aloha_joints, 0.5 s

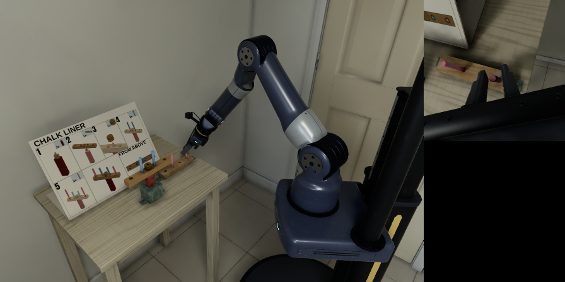R joints 43 53 89 72 21 79, 525 -327 67, 59 -7 -80, -13 -99 -1, 25. Torso joints 513. Base. Camera 333 759 813, 6 -84 -54, -100 -7 0
[0.751, 0.927, 1.557, 1.265, 0.375, 1.384, 0.22, 0.513, 0.000, 0.000, 0.000]

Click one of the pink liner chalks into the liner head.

[0.751, 0.932, 1.555, 1.271, 0.373, 1.377, 0.00, 0.513, 0.000, 0.000, 0.000]
